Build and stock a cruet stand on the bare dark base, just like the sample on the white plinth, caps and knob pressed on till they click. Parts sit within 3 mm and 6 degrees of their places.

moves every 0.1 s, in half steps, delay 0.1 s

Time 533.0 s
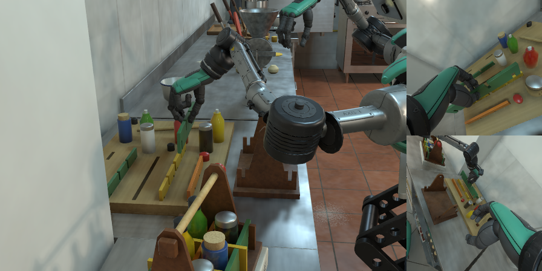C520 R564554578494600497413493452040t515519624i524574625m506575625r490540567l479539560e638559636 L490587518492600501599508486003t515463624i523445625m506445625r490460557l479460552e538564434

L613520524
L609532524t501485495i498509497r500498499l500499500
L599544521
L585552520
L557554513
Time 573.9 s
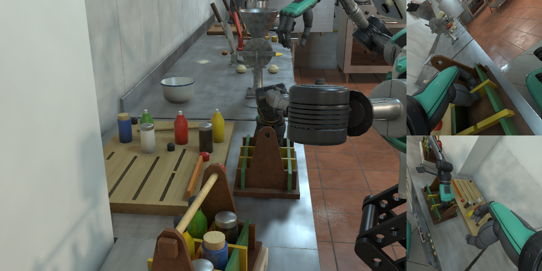C520 R564554578494600497413493452040t515519624i524574625m506575625r490540567l479539560e638559636 L545617531499600509482508402003t516462625i524444625m507445625r490457556l478458551e545554422

hold
Lt501486495i499506497m499508496
L502498500t500495499i500502499m499503499
Lt500501500i500499500m500499500
L500496500t500501500i500499500m500499500
L500490500t500501499i500498500m500498499
L500480500t500502500i500498500m500498500
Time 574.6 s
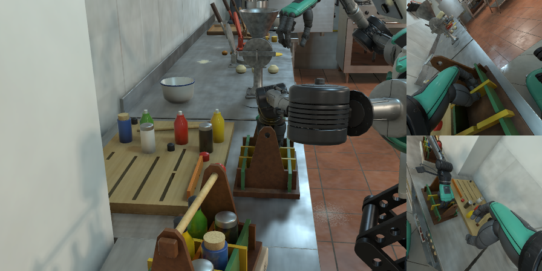C520 R564554578494600497413493452040t515519624i524574625m506575625r490540567l479539560e638559636 L546617531499600509482508402006t516464625i524443625m507443625r490457556l478458551e545554422

L502470500t500505500i500495500m500495500r500500501l500500501
L498464498500498500500t500510500i500491500m500491500r500502503l501502503
L488462493498490500500t500508499m500492500r500503504l501503504
L475460485498478502500m499495500r500502506l500501503
L465468480498468502500t499502500m499498501r500501504l500501502
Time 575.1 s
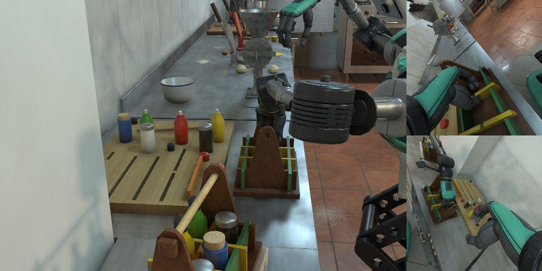C520 R564554578494600497413493452040t515519624i524574625m506575625r490540567l479539560e638559636 L544610531499600508484508402023t516472624i524434625m507435625r490459559l479460553e546552420

L459478476498464502500l500500502
L457488476498462502500r500500502e517490483
L457492476498460504500r500500502l500500502
L457496476498460504500t500499500r500500502
L457496476496462502500r500500502l500500502
